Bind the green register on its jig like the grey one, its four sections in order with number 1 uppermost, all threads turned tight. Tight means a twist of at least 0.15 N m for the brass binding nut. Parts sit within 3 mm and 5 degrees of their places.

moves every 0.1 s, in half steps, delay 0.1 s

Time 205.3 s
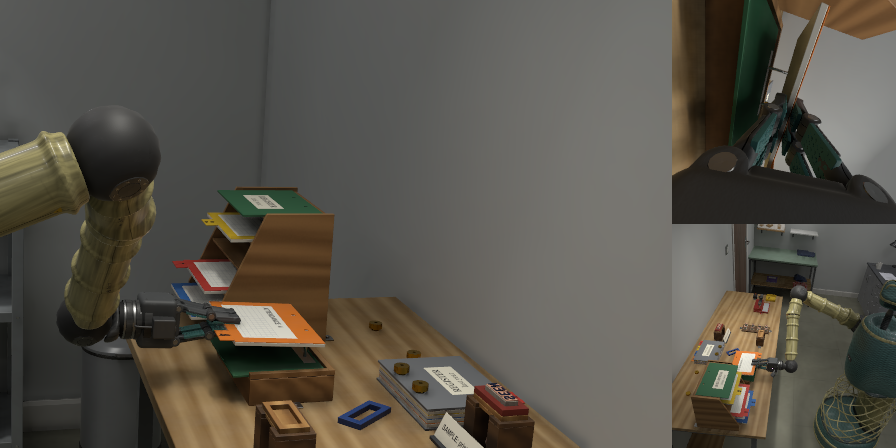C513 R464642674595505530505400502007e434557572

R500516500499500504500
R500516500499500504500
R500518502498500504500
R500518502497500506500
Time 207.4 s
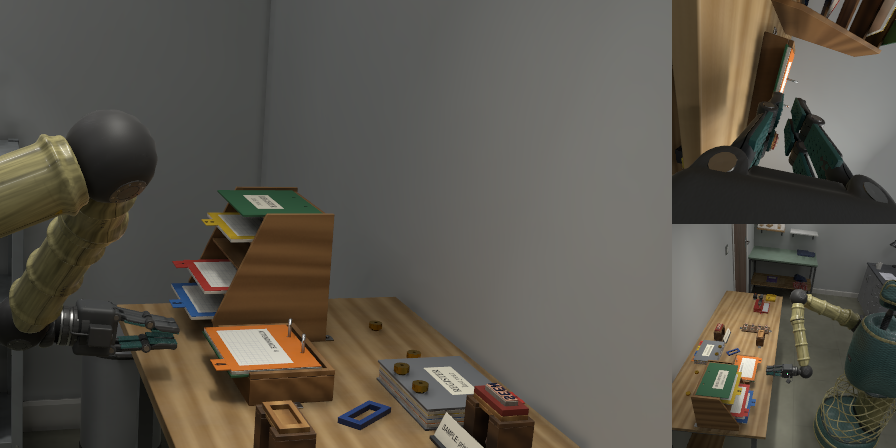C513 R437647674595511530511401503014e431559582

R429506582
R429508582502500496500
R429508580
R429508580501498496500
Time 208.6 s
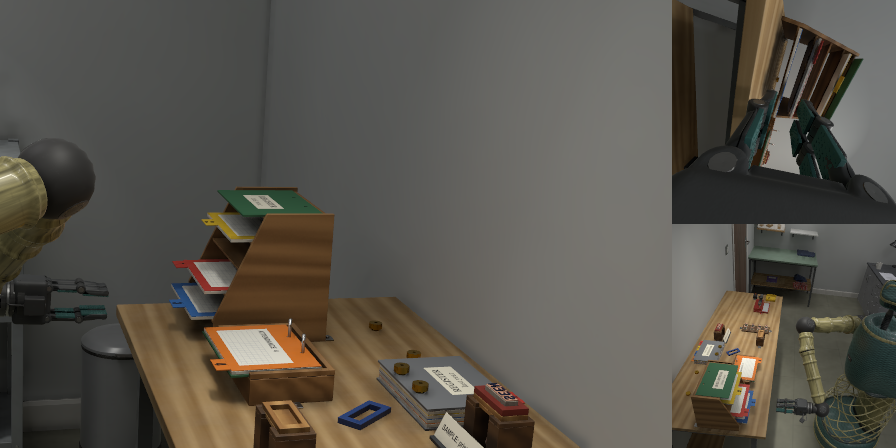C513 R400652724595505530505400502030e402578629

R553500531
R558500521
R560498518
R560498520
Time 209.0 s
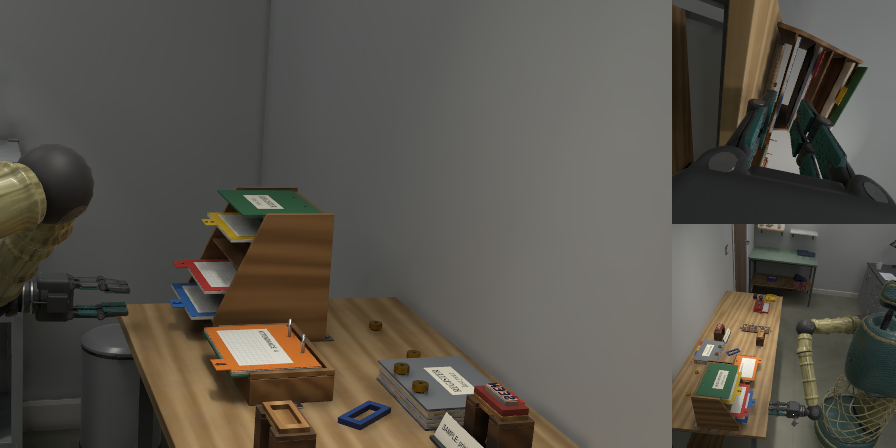C513 R410652732595504530504400502030e402579629

R560500520
R558500517
R558500517
R556500519
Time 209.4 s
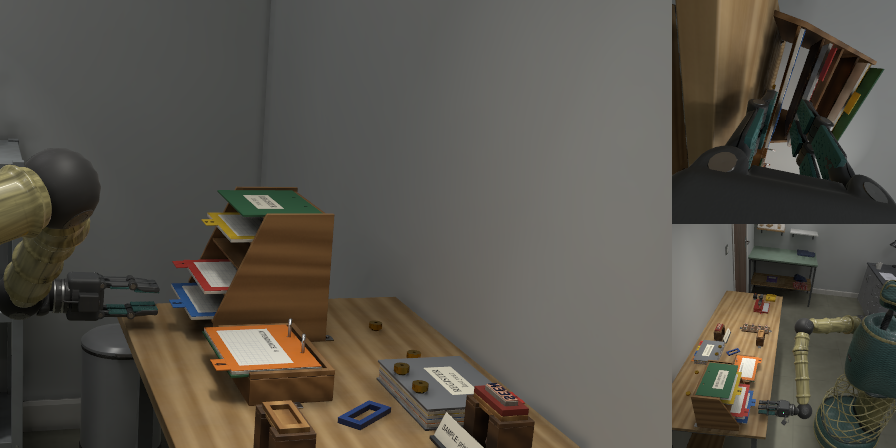C513 R423652736595504530504400502030e405580627

R556500519
R552500517
R541498513
R527498509
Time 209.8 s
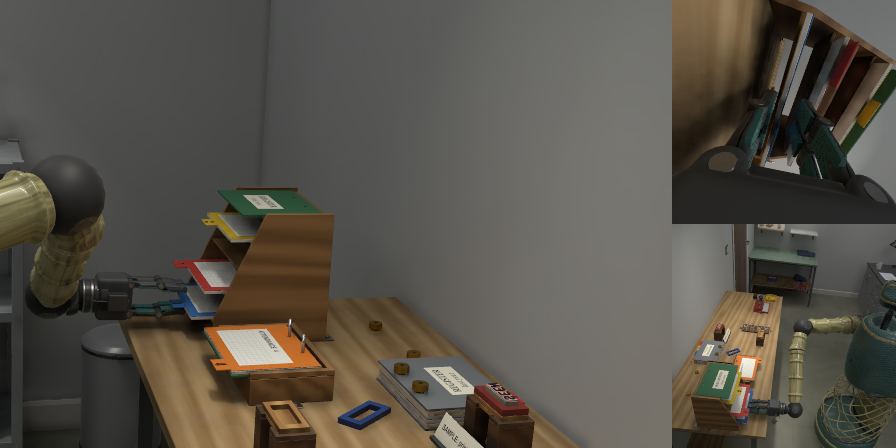C513 R435652739595504530504400502030e407583626

hold
R504500501
hold
hold
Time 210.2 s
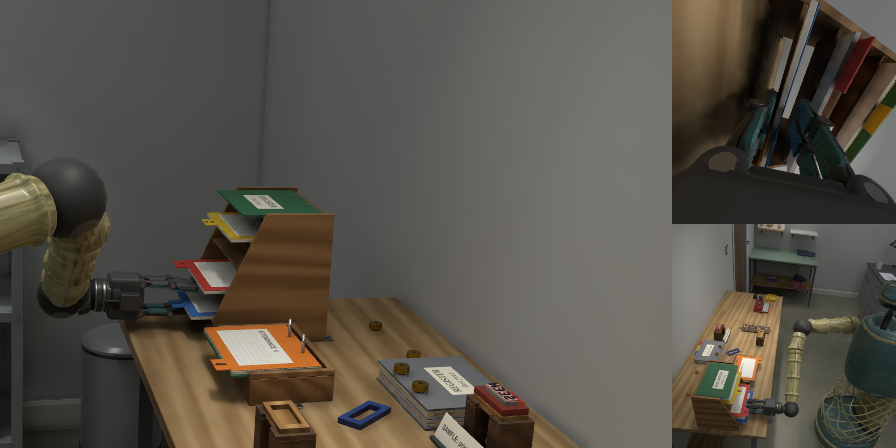C513 R439652741595504530504400502030e407583626

R496502499
R496502499500500500470
R496502499
hold
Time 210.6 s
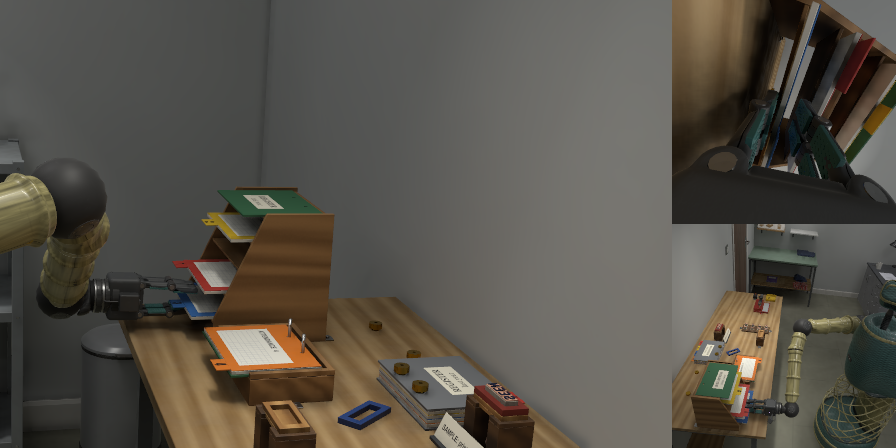C513 R438652741595504530504400502018e407583626

hold
R496498499
R481494494
R460492485
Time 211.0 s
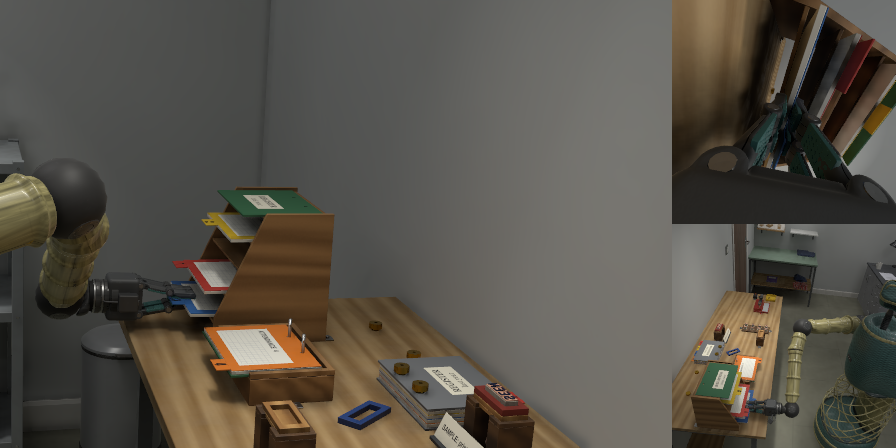C513 R437653740595504530504400502007e407583626

R433492475
R411494471
R399496467
R402494465
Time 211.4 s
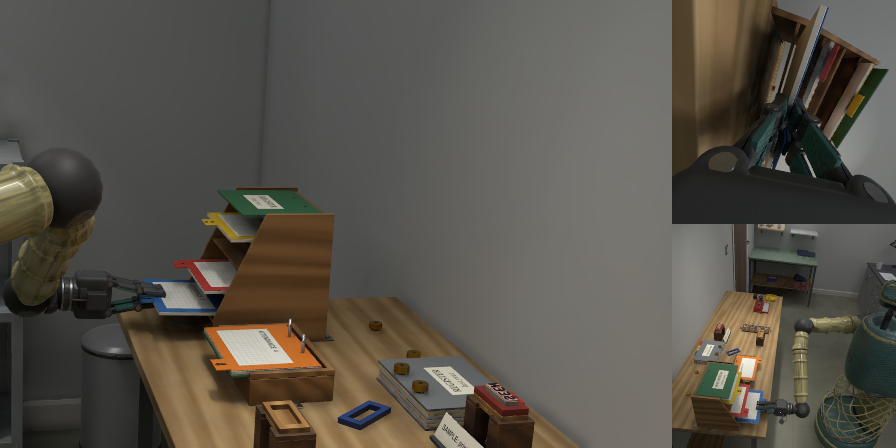C513 R419651734595505531504400502007e405579627

R415488467
R436482468
R465480457
R495480443
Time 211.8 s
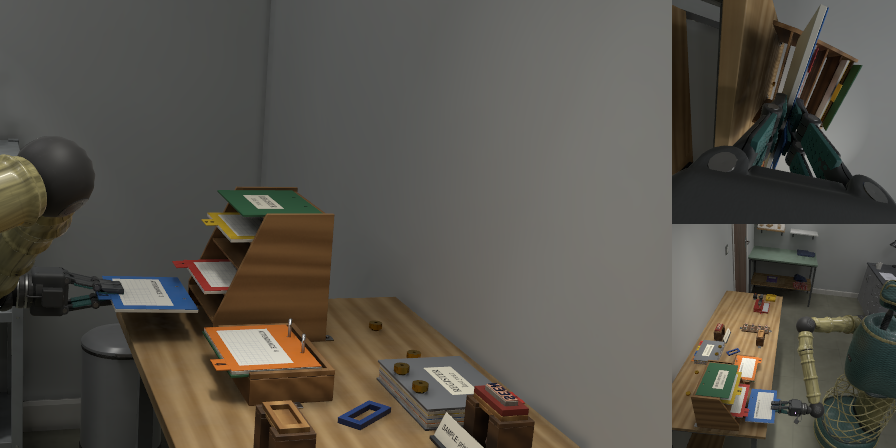C513 R405649728595505531504400502007e402576628

R520478420
R532476403
R537476396
R537476396
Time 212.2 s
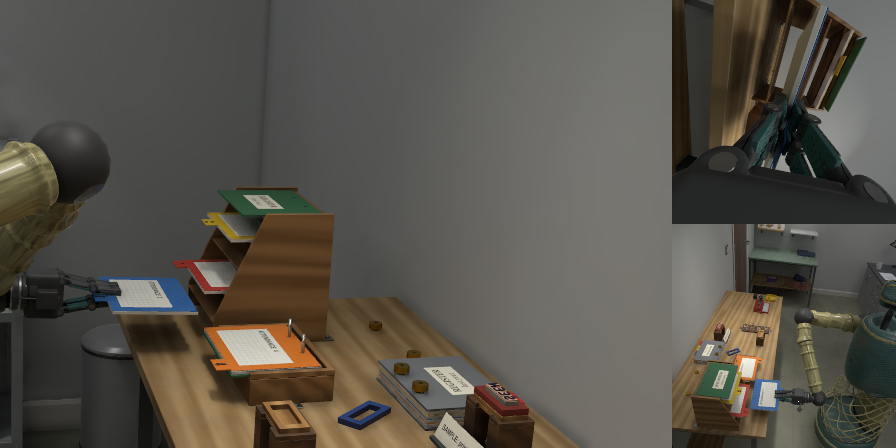C513 R409643708595505531504400502007e412566615

R538476394e535444432
R538476392e499410445
R538476394e467382460
R537476398e467396458
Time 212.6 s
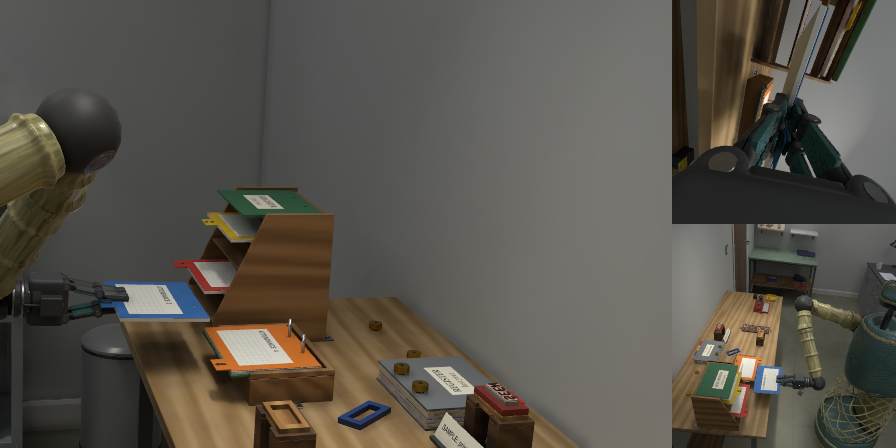C513 R416640688595504532504400501007e416555605

R540478410e494432449
R545484429e515464443
R562490457e523480448
R577496483500502500500e524492457
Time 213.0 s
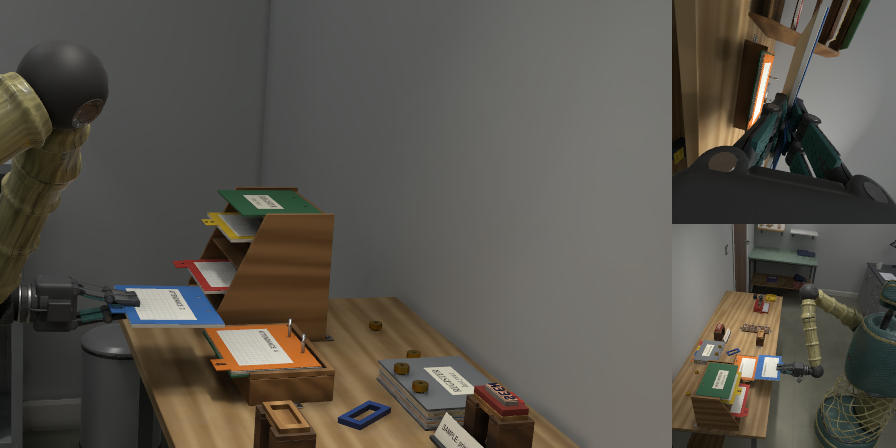C513 R424636670595505531504400502007e413539594

R593502500e525498461
R600504505e525504463
R590504505e522506469
R574502505500500500500e517504476
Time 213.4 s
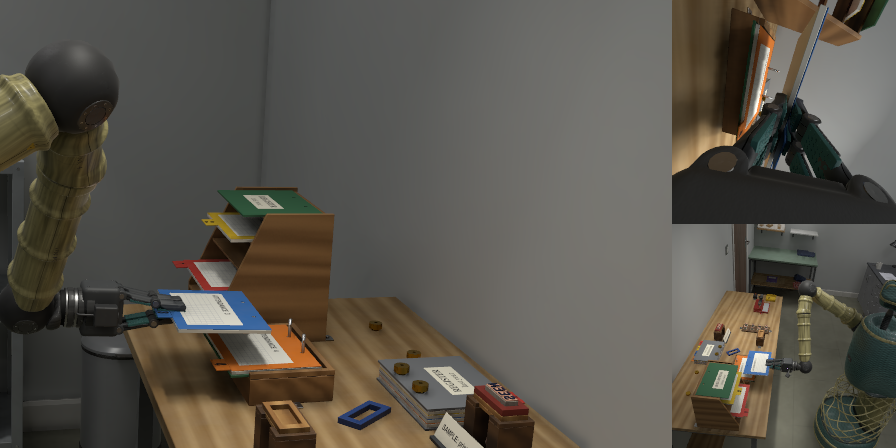C513 R444636670595505530504400501007e418539585

R550500506
R532500502
R514500500
R504498501
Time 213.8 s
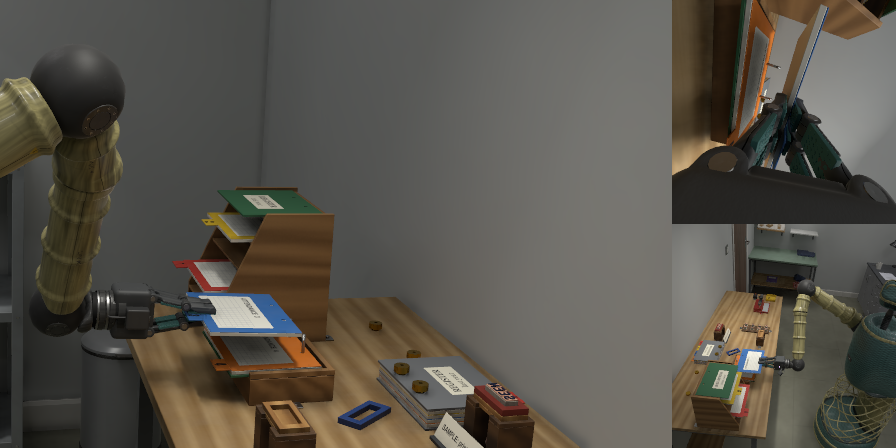C513 R454637670595505530505400502007e421540581

hold
hold
R500498500
hold
R504500502
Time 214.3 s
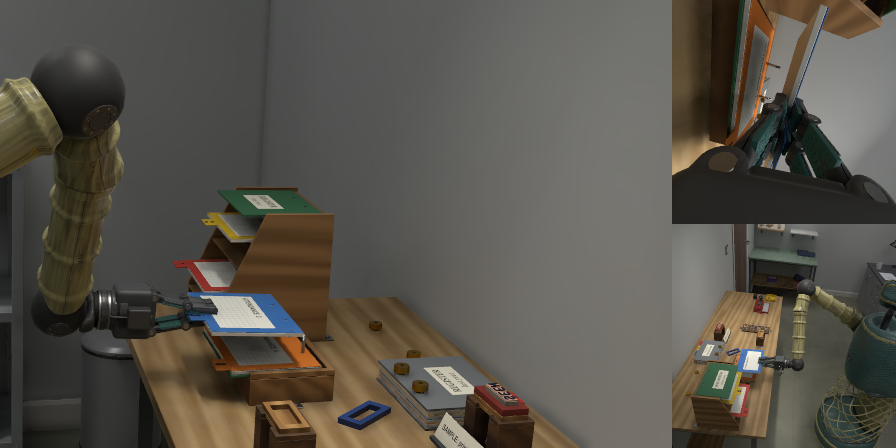C513 R455636670595505530505400502007e421539581

R513502506500498502500
R521506509
R527508509
R527510511500498500500
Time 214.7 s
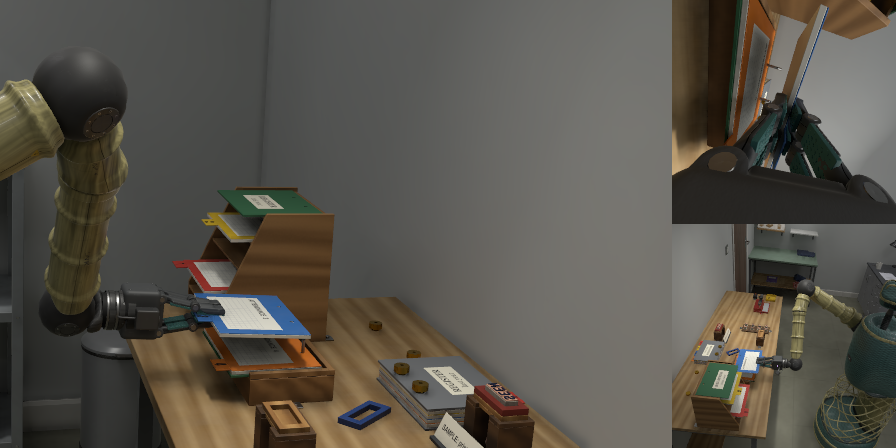C513 R458637672595506531506400502007e422540580

R523510511
R515508506
R507506505
R501506504
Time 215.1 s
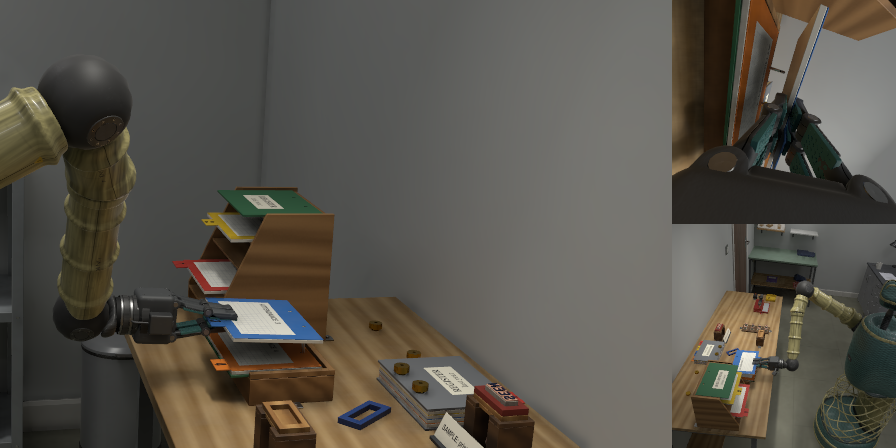C513 R463640674595507532506400502007e424543580

R500506502
R500508500
R500508500
R498510500500500500500
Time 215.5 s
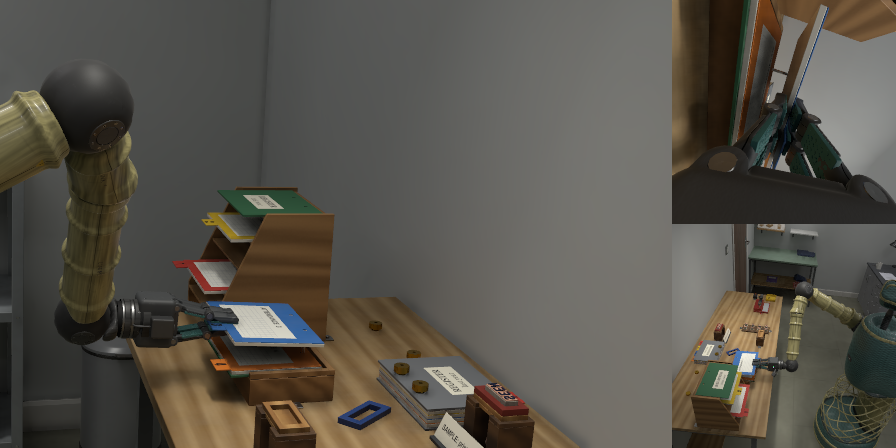C513 R463641674595507532506400502007e424544581

R498512500500500502500
R500512500499500504500
R500512500499500506500
R502512500498500504500
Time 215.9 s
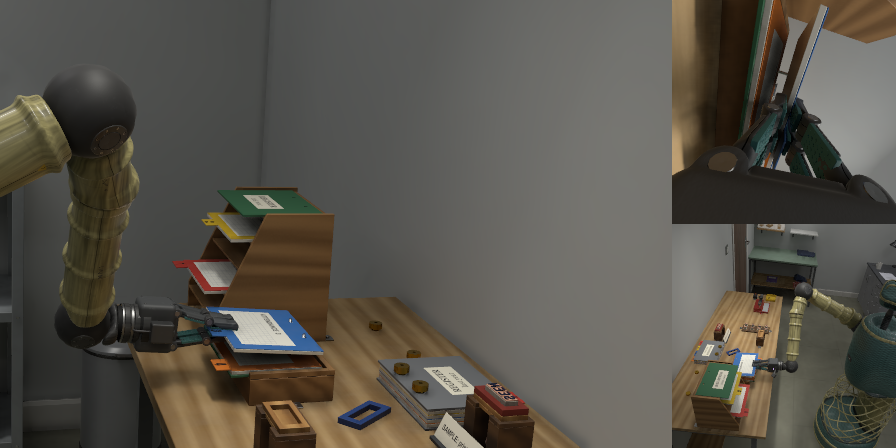C513 R463644674594509532509400502007e425545581

R508514503498500504500
R510510503
R506504503500500502500
hold
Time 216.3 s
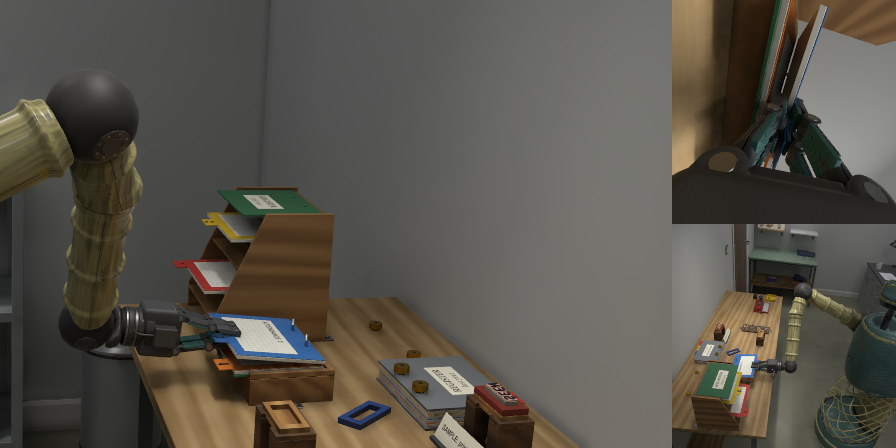C513 R464647674594512531512401503007e426547581

hold
hold
R500496500500500500510
R498494498500500500507
R481494492
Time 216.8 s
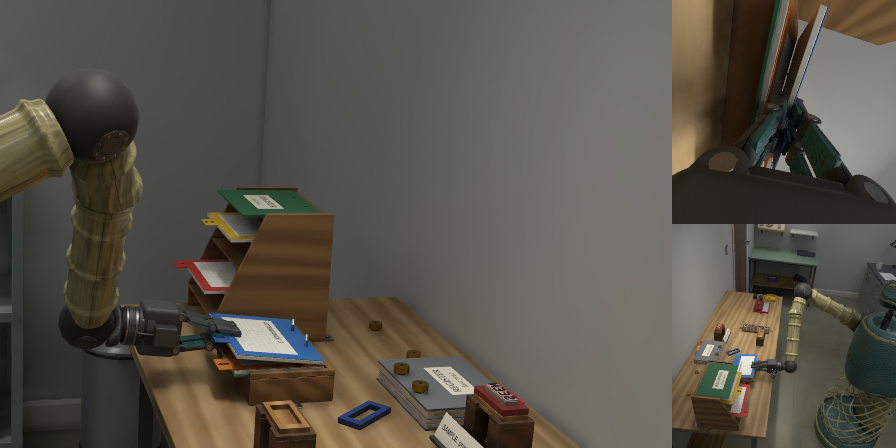C513 R464646674594513531512401504016e425546581

R458498485
R434500478
R423498474
R430494481
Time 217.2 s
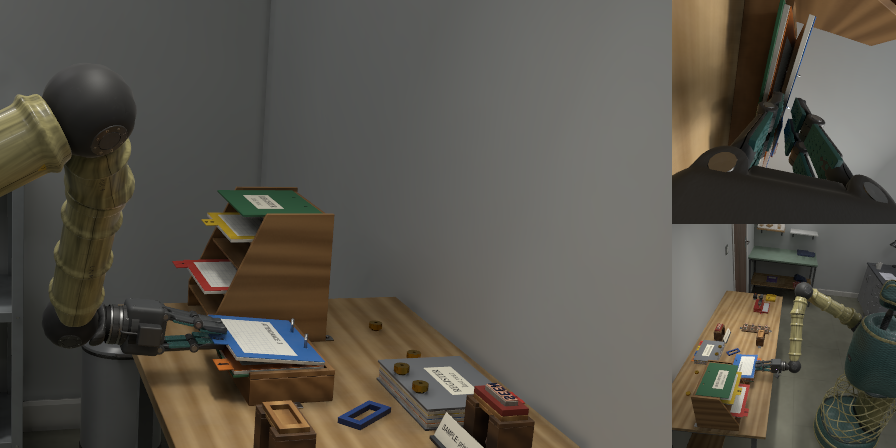C513 R456646671594513531512401504014e424545581

R443492491
R462488513500500498500
R475482539
R483472568501500496500
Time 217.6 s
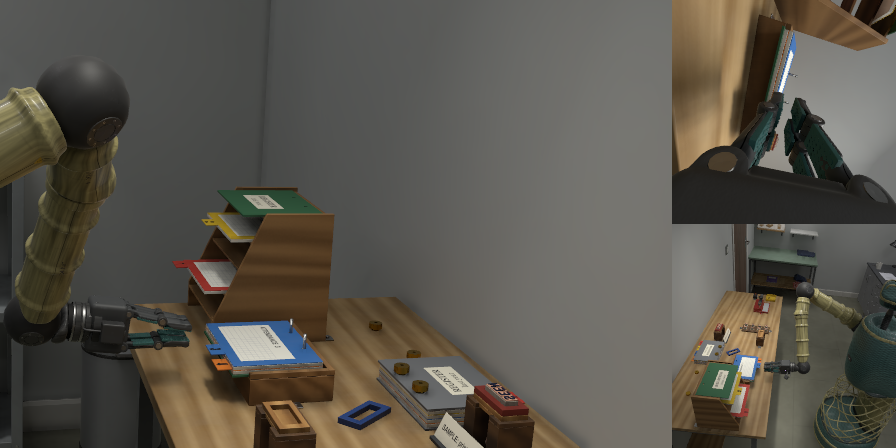C513 R443644670594512532512401503014e422543584

R485466587501500494516
R484462597503500494500
R484462599502500496500
R485462601502500496500
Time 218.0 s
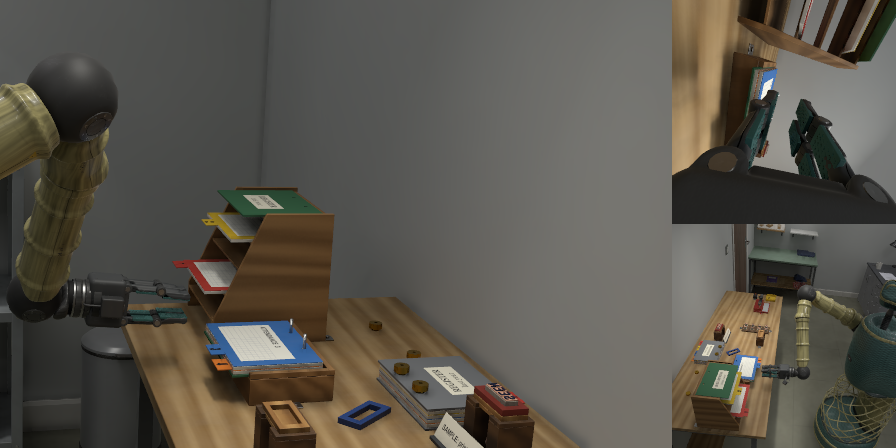C513 R440636690595508531508400502030e414543597

R485462601501500494500
R485462601501500494500
R483460601503500494500
R484460599503498494500
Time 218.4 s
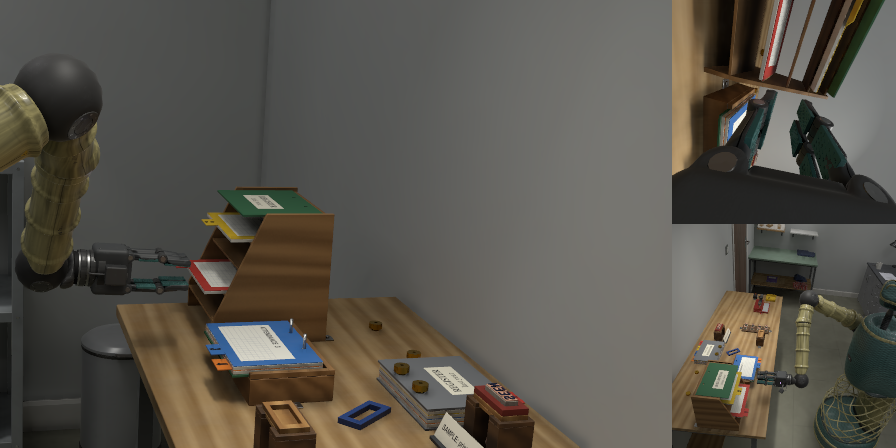C513 R438628712595505530505400501030e406546609

R486462599
R488466593501498496500e481534540
R493470584502498496500e494544533
R514478564502498496500e497536526
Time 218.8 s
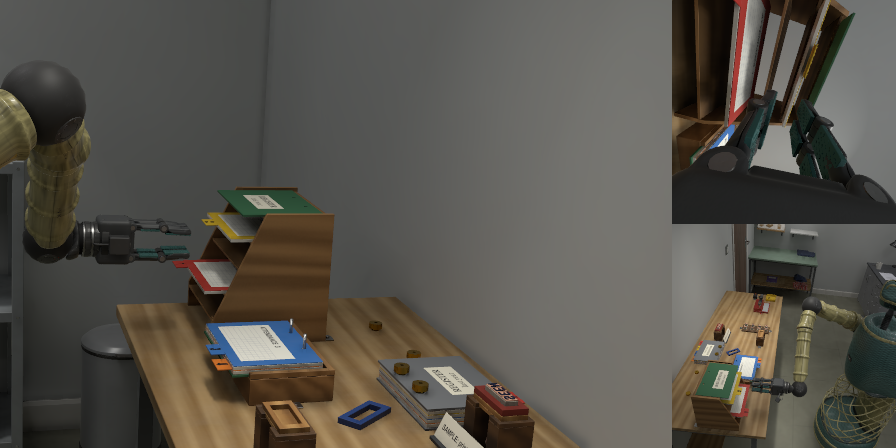C513 R435621730595502530502400501030e401550617

R532484550e510540515
R548492534e530548500
R558500523e529540496
R560500518
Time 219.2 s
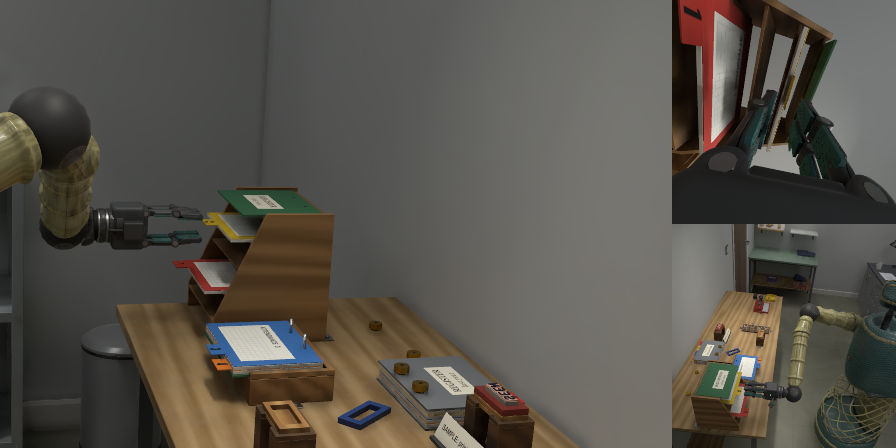C513 R443618742595501530501400500030e405561620

R552498517
R543500511500500498500
R531502508
R516500504
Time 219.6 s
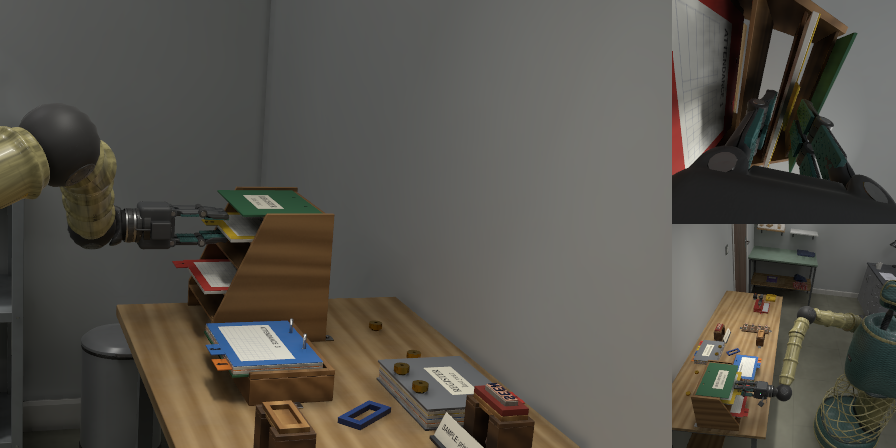C513 R453617745595500530500400500030e406564620

hold
hold
hold
R500500500500500500470
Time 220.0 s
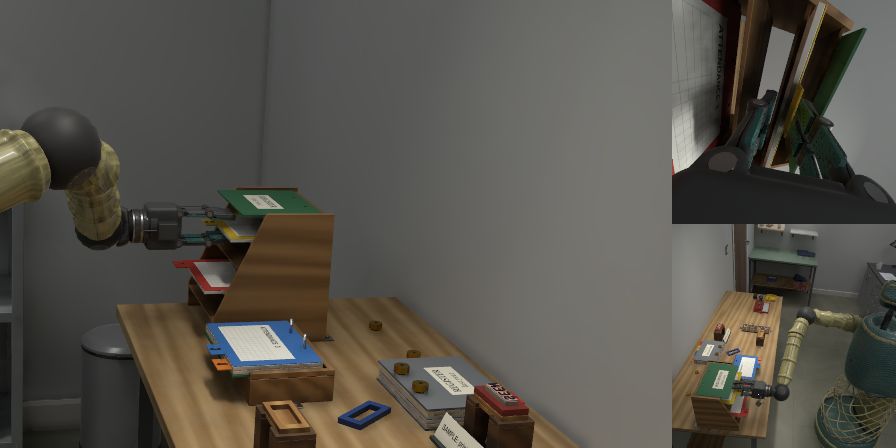C513 R454617745595500530500400500030e406564620

R496500499
R483496494
R463492487
R438490478
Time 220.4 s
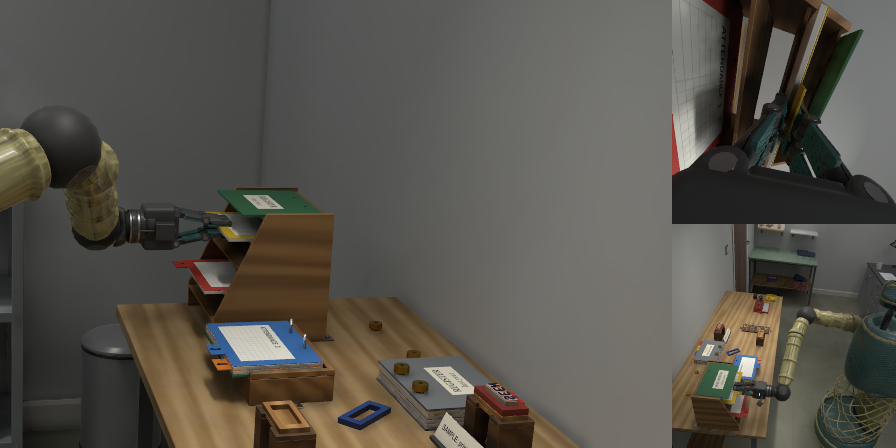C513 R450617744595500531500400500007e406563620

R419494472
R407498468
R405498468
R413496469
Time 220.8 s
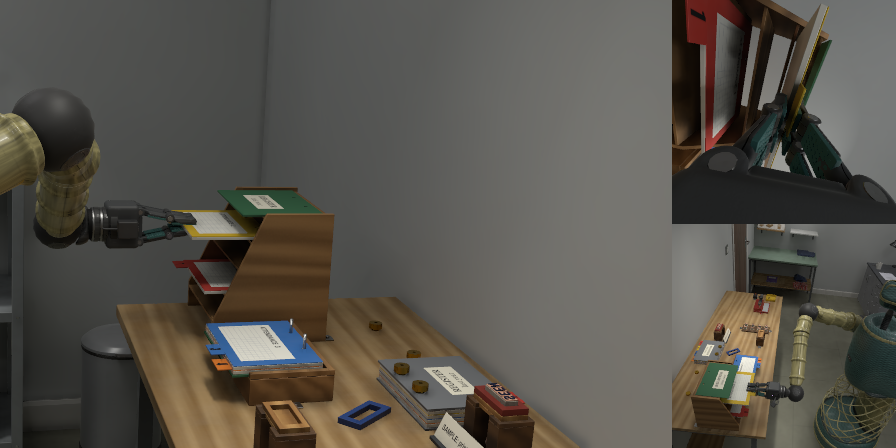C513 R431616738595500531500400500007e403556619

R429498471
R454500466
R479502455
R506502436
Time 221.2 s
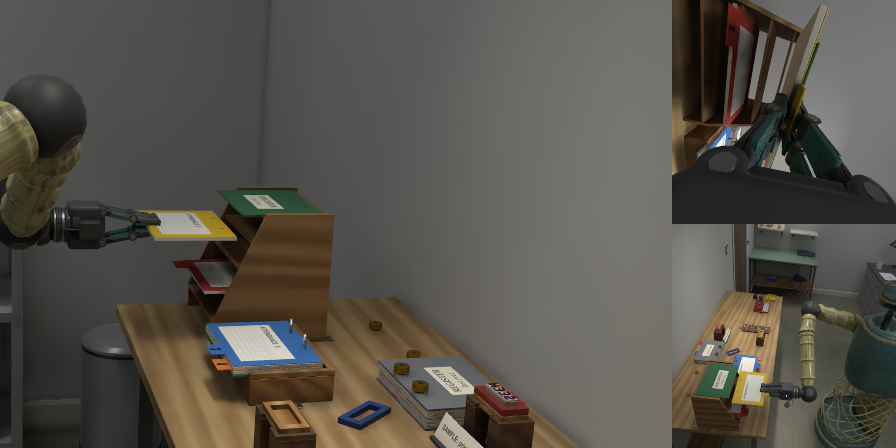C513 R420617731595500531500400500007e402553618

R524502418
R534504406
R537504400
R537504400
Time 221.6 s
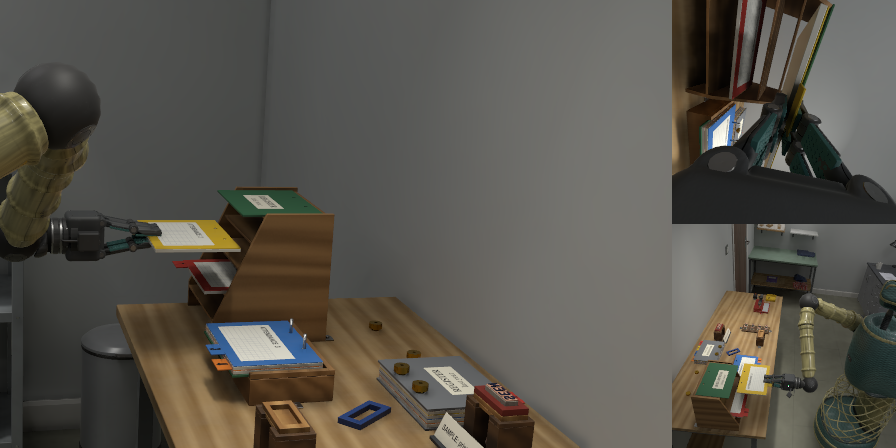C513 R425618714595500531500400500007e408548609

R537504400
R537506398
R537506398
R535506402
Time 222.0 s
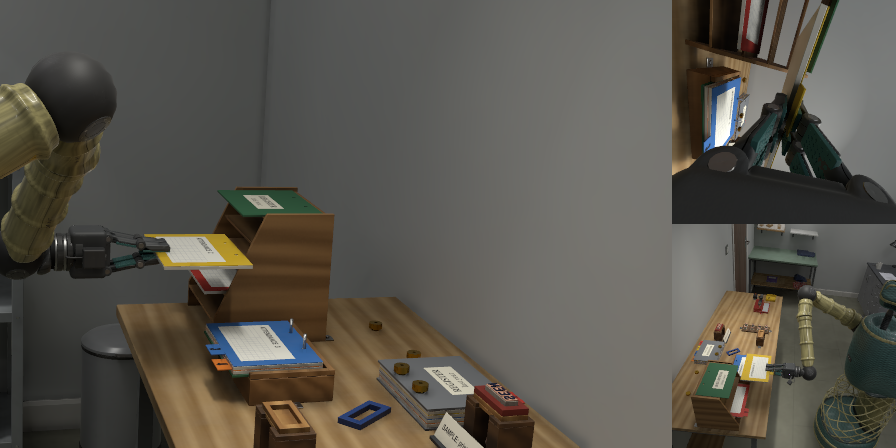C513 R432619693595500531500400500007e416543593

R534506408
R538514426498500500500
R543526447498500502500
R552544468499502504500
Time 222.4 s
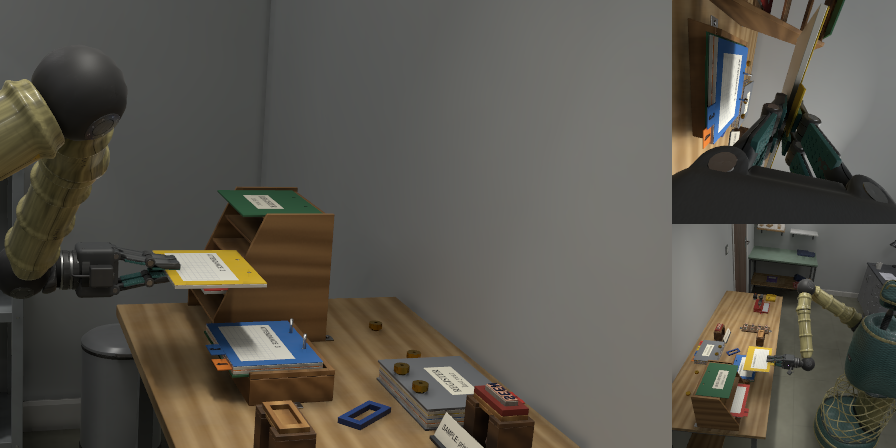C513 R439621675595501532500400500007e422540579

R559556483499502504500
R554554491499500504500
R543544491499500504500
R531530494
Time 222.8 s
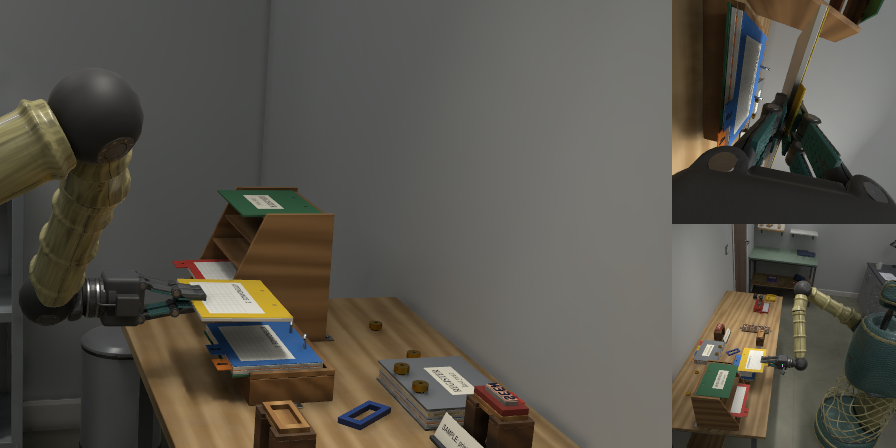C513 R452634671595504531504400501007e429547573

R521520497
R508510499
hold
hold
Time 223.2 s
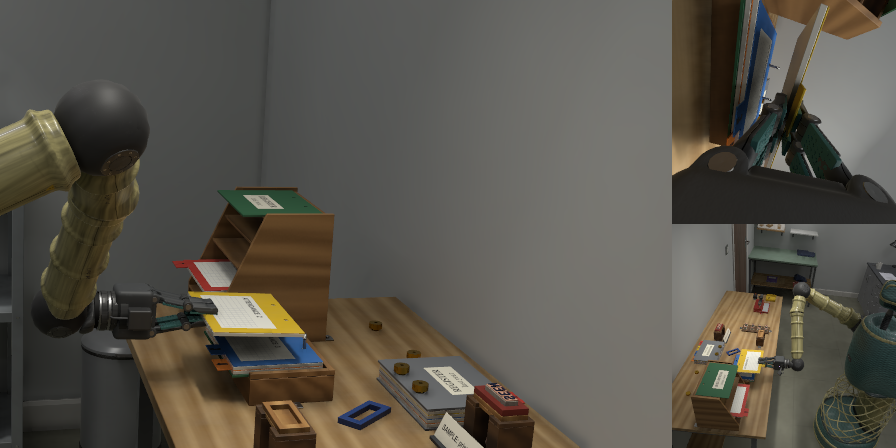C513 R455637671595505531505400501007e430549573

R500498500500498500500
hold
R504500501500500500500
R511502505
R521506511
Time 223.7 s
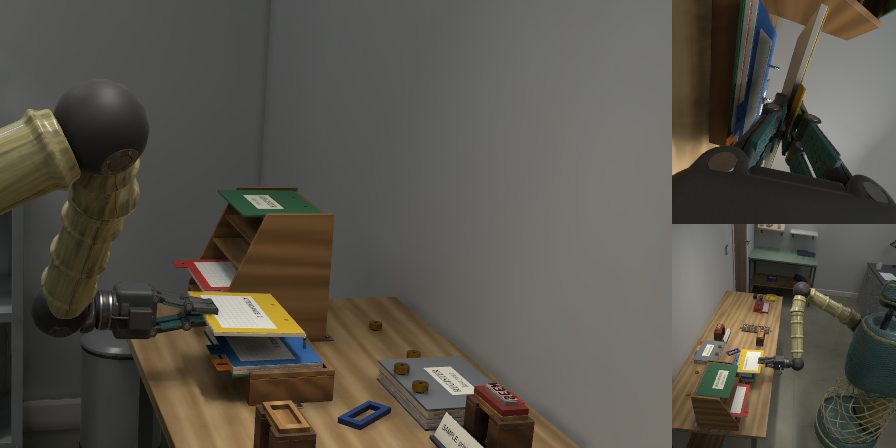C513 R455637671595505531505400501007e430549573

R529510512
R529510512500500500500
R523508509
R515506506
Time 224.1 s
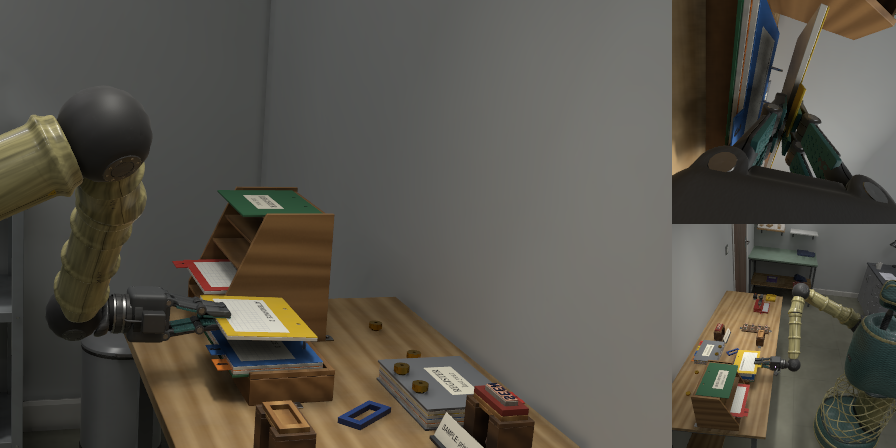C513 R461639673595506531506400501007e431552573

R508506503
R504506501
R500506500
R500508500
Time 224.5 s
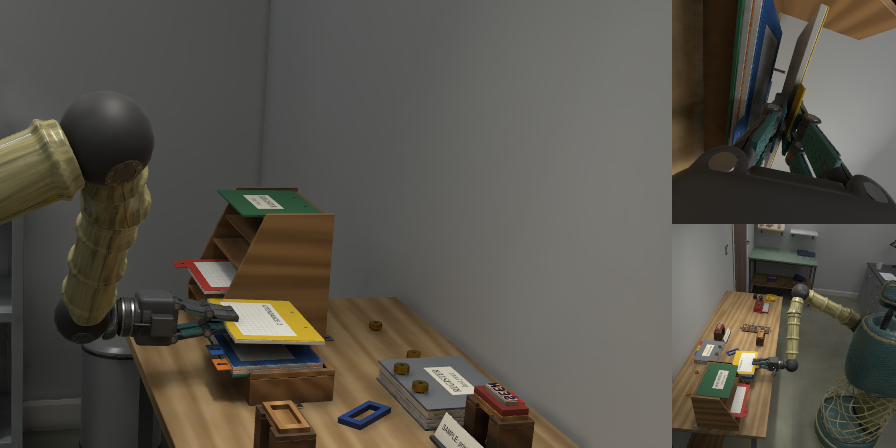C513 R463640674595506531506400501007e432553573

R498510500
R498510500498500502500
R500510502498500504500
R500510500497500506500
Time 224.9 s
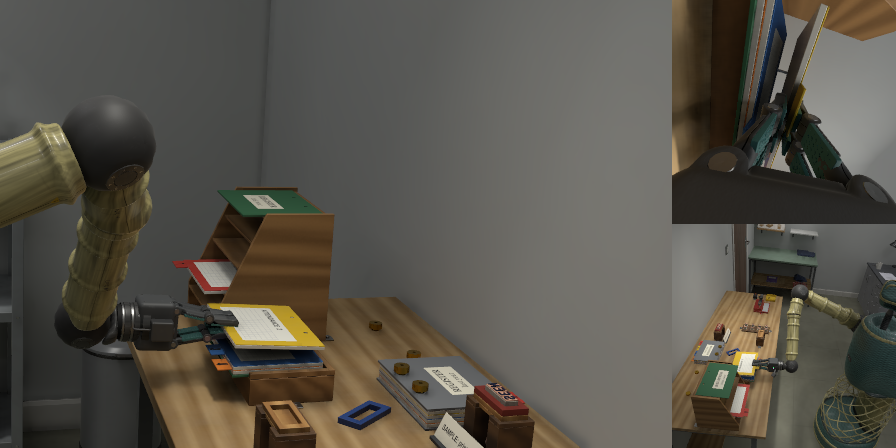C513 R463643674595507531507400502007e432554574

R500510500497500508500
R500508500
R500502500500500502500
hold
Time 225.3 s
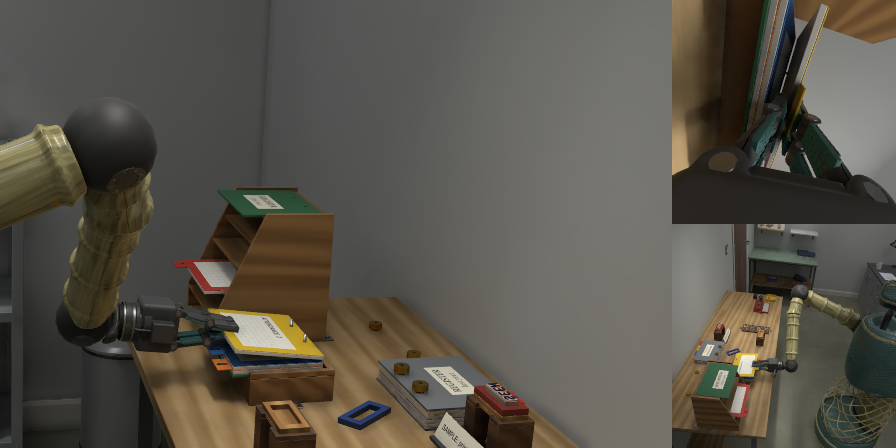C513 R463645674594512531511401503007e433554573

hold
hold
R500498500500500500510
R496494499500500500507
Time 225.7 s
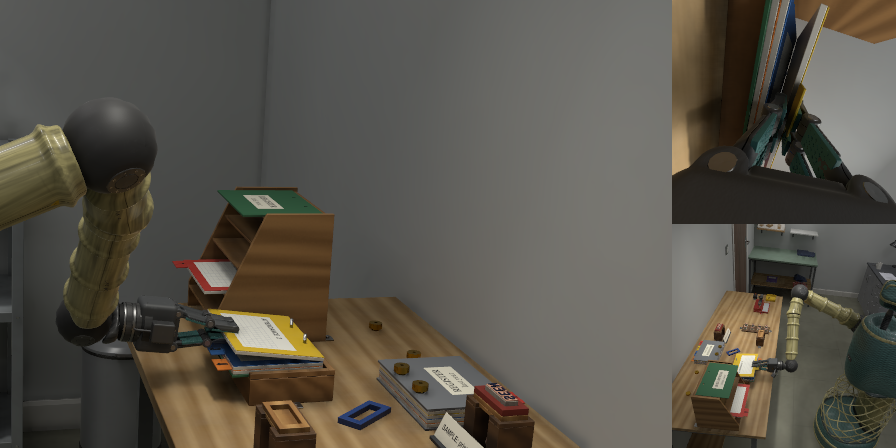C513 R463645674594512531512401504007e433554573

R477494493
R456498484
R434498478
R421498474
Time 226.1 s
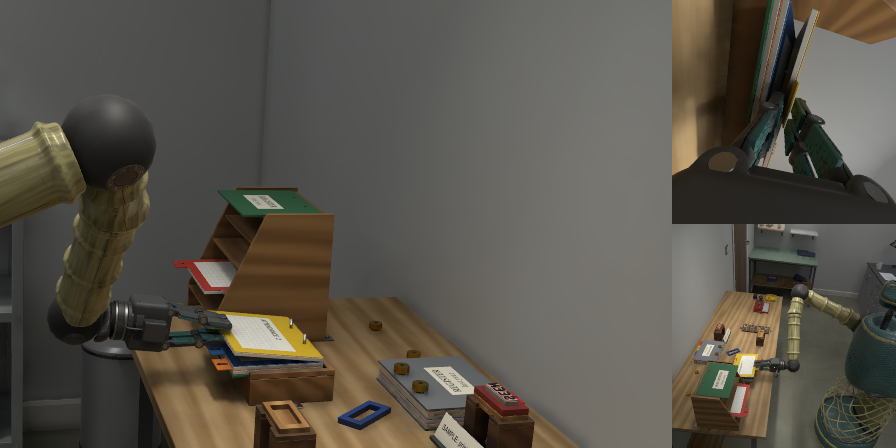C513 R459644672594512531512401504014e432553573

R426496481
R440496494
R459498525500500498500
R469498555501500496500
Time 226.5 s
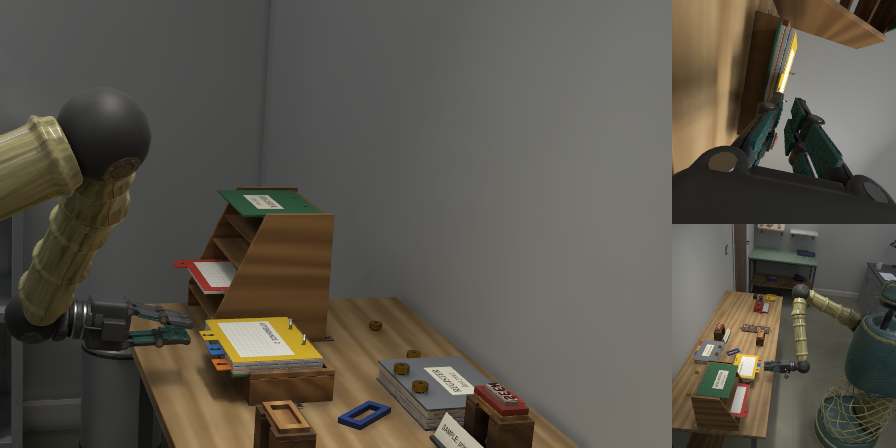C513 R442643669594512531512401504014e430552578

R472498581501502494500
R469498599503500494516
R466496607502500496500
R468496607501500496500
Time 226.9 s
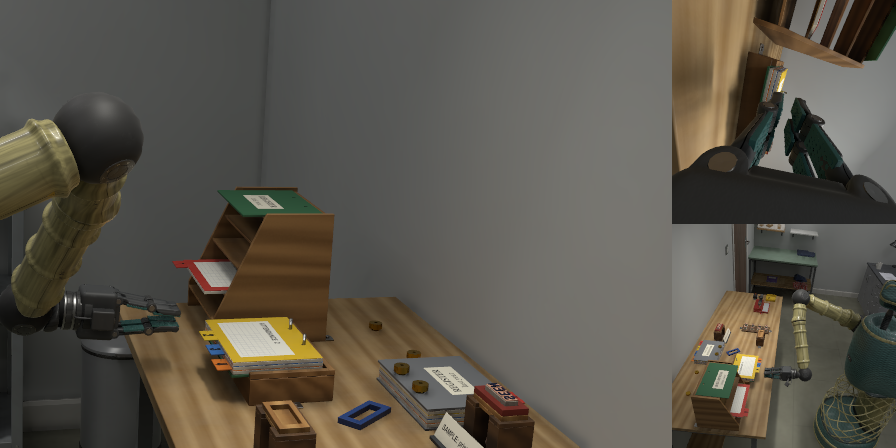C513 R436643688595508531508400502018e423557595

R468498607501500494500
R468498609503498494500
R468498609503498494500
R468496607503498494500
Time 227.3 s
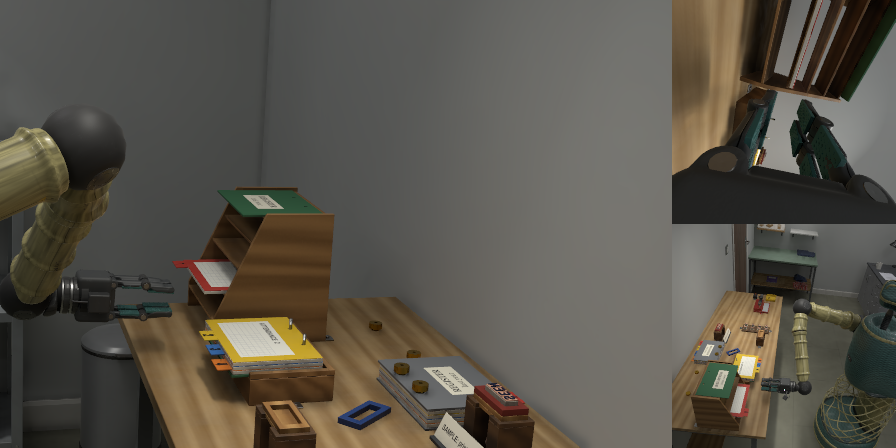C513 R431643708595505530505400502030e416562608

R469496601
R479498590501498496500
R501496573
R521498557501498496500
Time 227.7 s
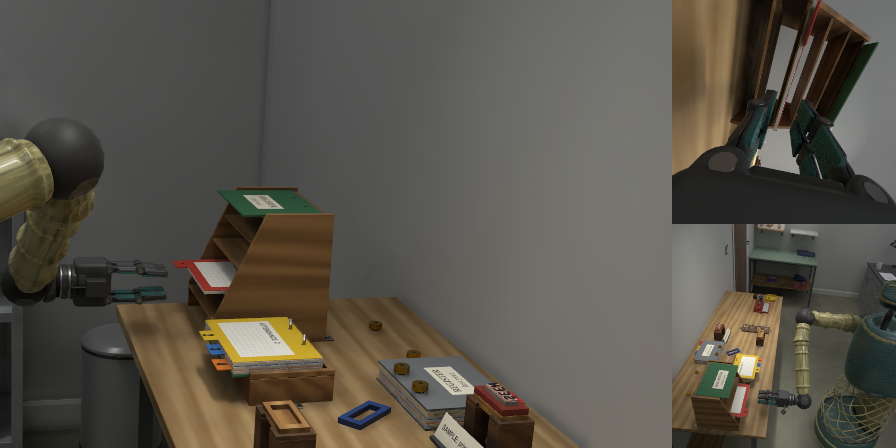C513 R426642730595502530501400500030e406569623

R543498540e508528503
R555498527e532542486
R562500520e532538484
R560500518
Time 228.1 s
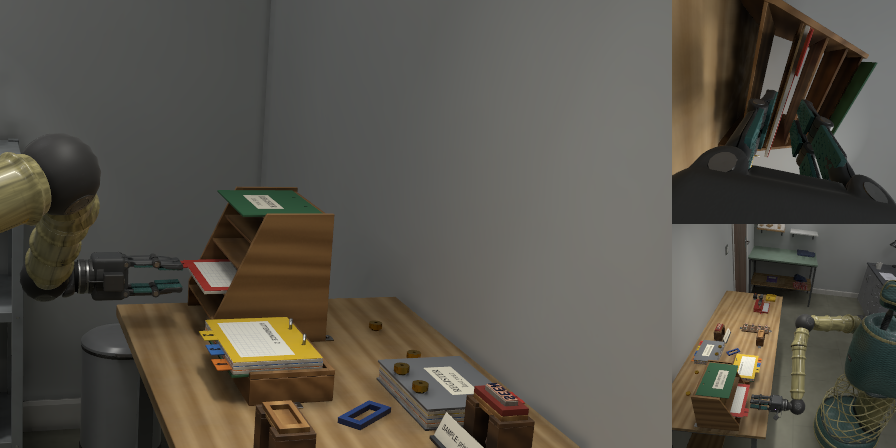C513 R433642739595500530500400500030e406576625

R545498514
R531498508
R518500502
hold
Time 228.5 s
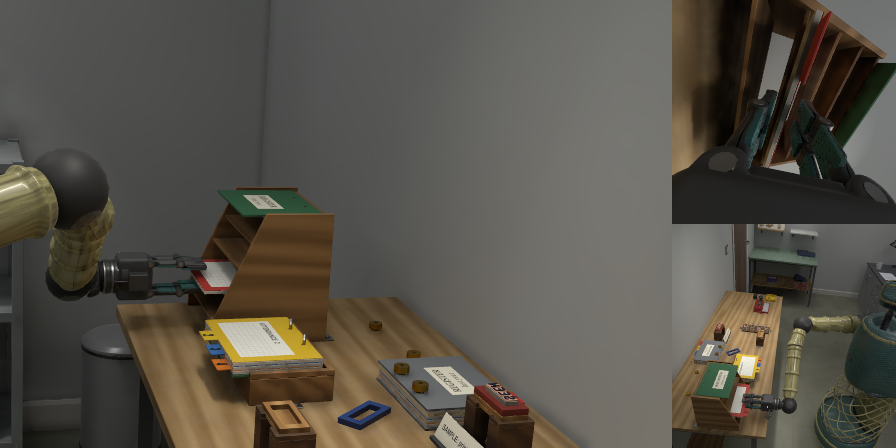C513 R443642742595500531500400500030e409580624

hold
hold
hold
hold
R500498500500500500470
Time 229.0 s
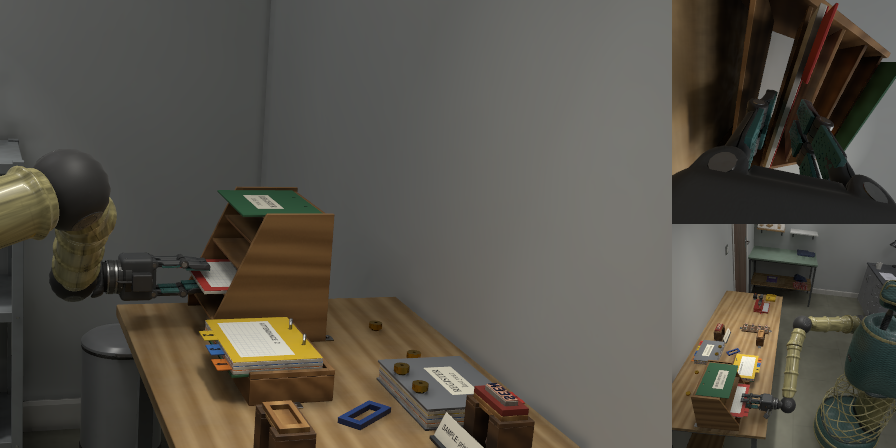C513 R444642742595500531500400500030e409580623

R496498499
R483496494
R461492487
R436492478
